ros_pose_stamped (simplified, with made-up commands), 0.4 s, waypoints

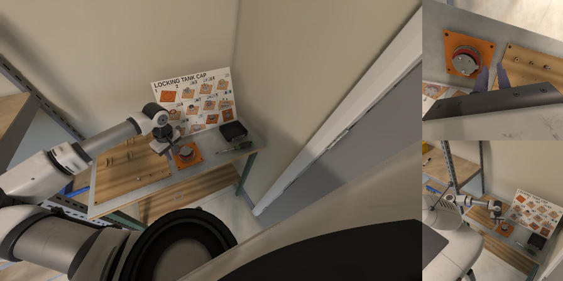R 629 -19 880, 0 -1 -100, -48 88 -1, 20. Base. Camera 241 -32 1389, 59 -27 -76, -41 -91 0
pose: {position: {x: 0.6286, y: -0.0187, z: 0.8797}, orientation: {x: -0.245, y: 0.969, z: -0.004, w: 0.001}}
gripper: {position: 0.0195}
base: {forward: 0.0000, left: 0.0000, turn_left: 0.000}

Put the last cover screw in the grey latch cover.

pose: {position: {x: 0.6175, y: 0.0819, z: 0.8799}, orientation: {x: -0.472, y: 0.881, z: -0.001, w: 0.001}}
